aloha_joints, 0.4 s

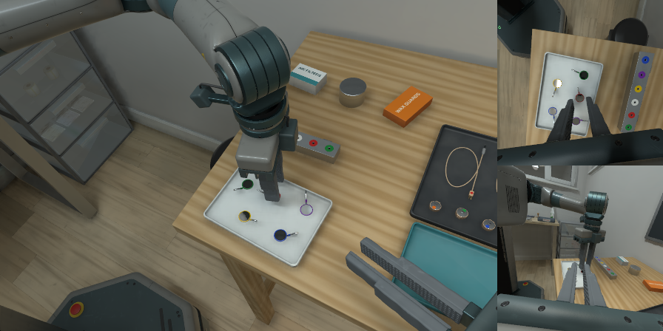R joints 68 33 -63 58 -35 96 -89, 647 -136 151, -42 89 -21, 90 43 0, 14. L joints 84 24 -86 101 -96 92 -132, 589 62 42, 0 0 -100, 48 88 0, 28. Torso joints 622. Camera 538 -269 572, 3 59 -81, 96 -26 -15
[1.458, 0.416, -1.503, 1.757, -1.675, 1.609, -2.302, 0.22, 1.187, 0.580, -1.101, 1.010, -0.611, 1.667, -1.561, 0.11, 0.622]

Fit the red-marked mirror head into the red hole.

[1.429, 0.414, -1.536, 1.747, -1.710, 1.569, -2.303, 0.22, 1.185, 0.579, -1.102, 1.008, -0.612, 1.668, -1.565, 0.11, 0.624]
